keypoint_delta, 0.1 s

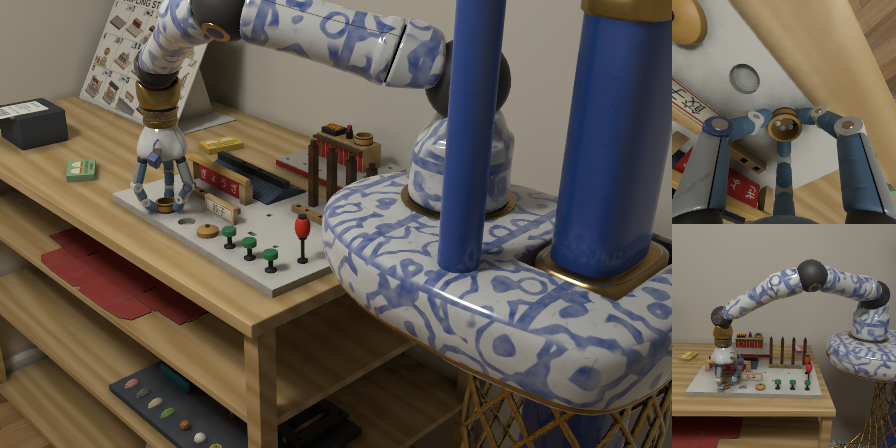R -301 615 1381, 0 100 0, -89 0 46, 33, tips 0 -23 146, 22 13 146, -22 13 146. Base. Camera 647, 1 43 90, 100 -1 0

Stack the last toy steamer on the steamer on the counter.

R500492500486501507513501493t500507497i492495496m509495496
